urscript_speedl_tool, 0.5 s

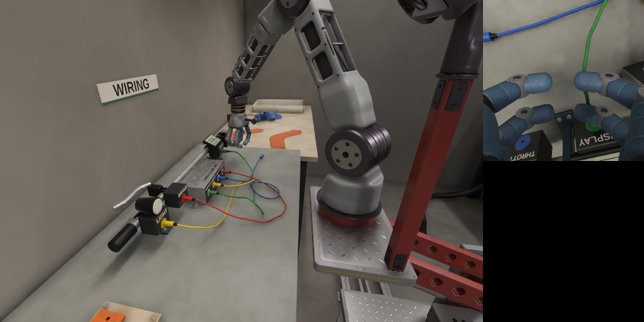R -22 373 952, -1 100 0, -52 -1 -85, 19, tips 18 -17 131, 18 18 131, -18 18 131, -18 -18 131. Base. Camera 469, -1 42 91, 100 3 0

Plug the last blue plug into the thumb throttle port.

speedl(in_tool([0.033, -0.078, 0.001, 0.00, 0.01, 1.06]), a=5)
rq_move(216)
set_thumb([0.000, 0.000, 0.000])
set_index([0.000, 0.000, 0.000])
set_middle([0.000, 0.000, 0.000])
set_ring([0.000, 0.000, 0.000])
set_base([0.000, 0.000, 0.000])
